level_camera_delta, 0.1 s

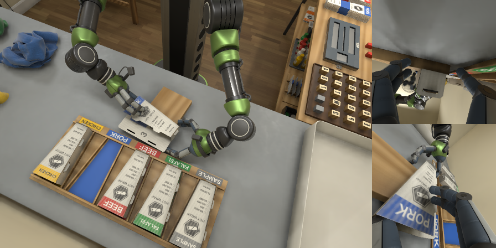R -112 595 337, 69 28 -66, -21 -80 -56, 36, tips 0 -54 146, 12 -1 140, -12 0 140. L 12 650 272, -69 59 42, -42 13 -90, 90, tips 0 54 146, 12 -52 146, -12 -53 147. Base. Camera 676, 6 89 44, 100 -7 0

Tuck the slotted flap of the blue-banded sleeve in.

R500504501500500501509t500492498i500499501m500500500 L496493499504502506501t500500500i500501500m500500500 B500500500
